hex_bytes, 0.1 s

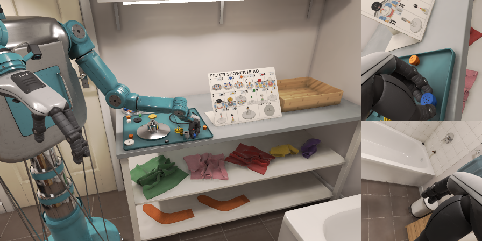R -228 236 363, 0 100 0, 88 0 -48, 96, tips 15 -12 123, 21 106 124, 4 106 125. L 49 639 1047, -1 100 0, -53 -1 -85, 14, tips 14 -33 124, 24 -62 126, 6 -61 125. Base. Camera 1465, -1 47 88, 100 3 0

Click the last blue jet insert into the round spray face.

80080080080080080000080080080080080080080080080078E7EA72E80080080DFFF800800800800800800800800800800800800
